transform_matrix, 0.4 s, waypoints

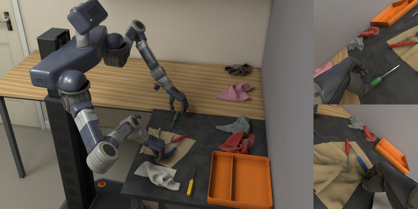R 377 -55 16, 1 9 -100, 96 27 3, 0, tips 22 49 122, 22 62 128, 5 38 120, -12 47 121, -28 49 109. L 390 293 48, 4 -9 -99, -100 7 -5, 30, tips 15 -24 125, 21 -69 126, 4 -70 125, -12 -69 122, -27 -72 109. Base. Camera 761 -1295 1129, -25 81 -54, 96 29 -1
right matrix: -0.267 0.964 0.006 0.377 0.960 0.265 0.092 -0.055 0.087 0.030 -0.996 0.016; gripper: 0.000; thumb: 0.022 0.049 0.122; index: 0.022 0.062 0.128; middle: 0.005 0.038 0.120; ring: -0.012 0.047 0.121; little: -0.028 0.049 0.109
left matrix: -0.070 -0.997 0.042 0.390 -0.994 0.066 -0.091 0.293 0.088 -0.048 -0.995 0.048; gripper: 0.030; thumb: 0.015 -0.024 0.125; index: 0.021 -0.069 0.126; middle: 0.004 -0.070 0.125; ring: -0.012 -0.069 0.122; little: -0.027 -0.072 0.109
base: 0.000 0.000 0.000

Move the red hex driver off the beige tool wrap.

right matrix: -0.267 0.964 0.005 0.377 0.960 0.265 0.091 -0.056 0.086 0.029 -0.996 0.015; thumb: 0.021 0.082 0.101; index: 0.018 0.024 0.112
left matrix: -0.514 -0.858 -0.004 0.431 -0.855 0.513 -0.070 0.135 0.063 -0.032 -0.998 0.056; gripper: 0.031
